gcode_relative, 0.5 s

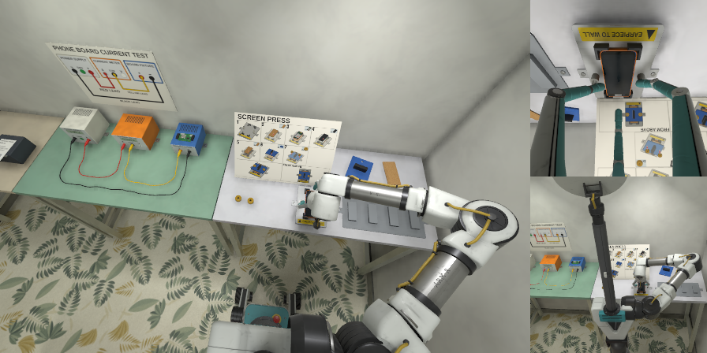R 541 -155 54, 51 -2 -86, 47 85 26, 66, tips 0 -37 200, 40 21 200, -32 18 199. Base. Camera 86 -2 992, 50 5 -87, 10 -100 0

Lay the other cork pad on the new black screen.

G91 G1 X17.4 Y-34.9 Z25.0 A8.1 B0.1 C-11.9 S71.9
M100 (thumb) 0.0 -5.8 -0.2
M100 (index) -2.6 -0.3 -1.7
M100 (middle) -5.4 3.3 0.1
